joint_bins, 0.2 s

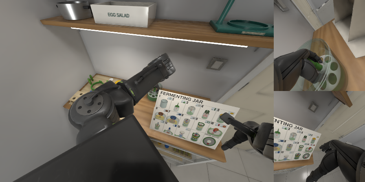R joints 135 22 -116 133 -101 68 -69, 402 -29 1217, 0 0 -100, 100 0 0, 81, tips 13 -10 103, 18 89 104, 3 90 105, -11 90 102, -24 88 86. L joints 91 12 138 75 -70 -65 -129, 510 433 934, -3 -5 -100, -89 47 1, 31, tips 12 -18 104, 20 -61 105, 5 -61 105, -8 -34 50, -18 -34 45. Torso joints 870. Base. Head 57 48. Camera 97 67 1539, 36 56 -74, 84 -54 0

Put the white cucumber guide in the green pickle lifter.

128 128 128 128 128 128 128 255 128 128 128 128 128 128 128 128 128 128 128 128 128 128 128 133 126 125 133 126 126 129 98 128 128 128 128 128 128 128 128 128 128 127 129 128 128 128 128 128 128 128 128 128
